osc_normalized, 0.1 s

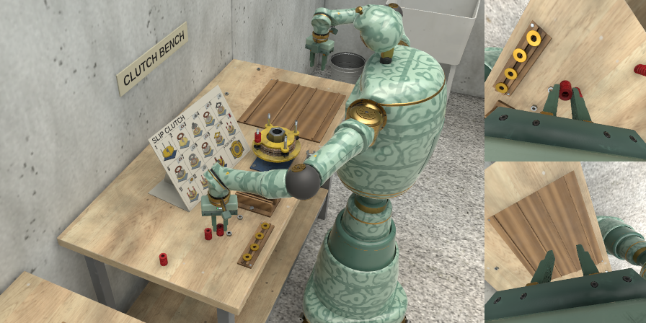R 369 -390 216, 0 0 -100, -98 20 0, 43. L 396 512 77, 1 1 -100, 89 46 1, 22. Base. Camera -143 1514 1273, 32 -71 -63, -91 -41 -1

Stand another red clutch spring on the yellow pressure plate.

[0.000, 0.000, 0.000, 0.000, 0.000, 0.000, 0.22, -0.018, -0.126, 0.051, -0.005, 0.008, -0.078, 1.00, 0.000, 0.000, 0.000]
